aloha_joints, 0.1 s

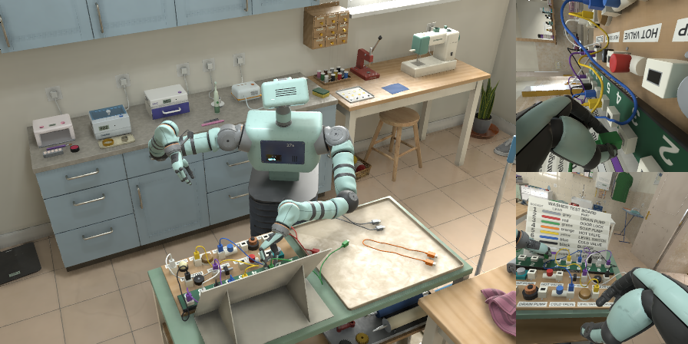R joints 26 80 28 117 131 -104 79, 432 -329 246, -1 50 -87, 100 0 -1, 16, tips 13 19 105, 13 59 106, 6 37 62. L joints 74 23 -43 78 49 -70 2, 686 -1 66, 61 23 -76, -43 90 -8, 4, tips 11 -29 104, 13 -53 105, 6 -38 53. Torso joints 185. Base. Camera 1986 126 1320, -83 -11 -55, -11 99 -2
[1.292, 0.409, -0.743, 1.366, 0.860, -1.215, 0.038, 0.05, 0.011, -0.029, 0.104, 0.013, -0.053, 0.105, 0.006, -0.038, 0.053, 0.449, 1.388, 0.497, 2.043, 2.285, -1.808, 1.382, 0.20, 0.013, 0.019, 0.105, 0.013, 0.059, 0.106, 0.006, 0.037, 0.062, 0.185, 0.000, 0.000, 0.000]

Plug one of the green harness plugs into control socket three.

[1.284, 0.410, -0.748, 1.347, 0.862, -1.192, 0.018, 0.00, 0.018, -0.061, 0.087, 0.020, -0.021, 0.087, 0.006, -0.038, 0.054, 0.457, 1.391, 0.489, 2.038, 2.285, -1.806, 1.380, 0.20, 0.013, 0.019, 0.105, 0.013, 0.060, 0.106, 0.005, 0.037, 0.062, 0.184, 0.000, 0.000, 0.000]
